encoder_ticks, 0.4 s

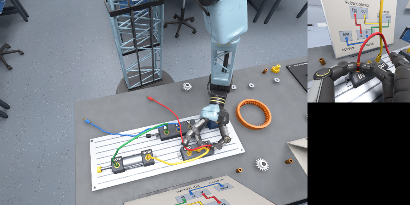R joints 0 81 19 101 44 -82 74, 794 -1 71, 74 -57 -36, -60 -80 4, 4, tips 0 -16 160, 30 95 176, 0 11 162, -30 95 176. Torso joints 776. Base. Camera 906 -272 781, -48 18 -86, 37 93 -2
2052,2964,2259,3194,2548,1118,2892,4,0,-16,160,30,95,176,0,11,162,-30,95,176,776,0,0,2048

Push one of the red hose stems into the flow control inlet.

2052,2963,2259,3198,2549,1121,2892,0,0,5,145,30,95,176,0,-22,136,-30,95,176,775,0,0,2048
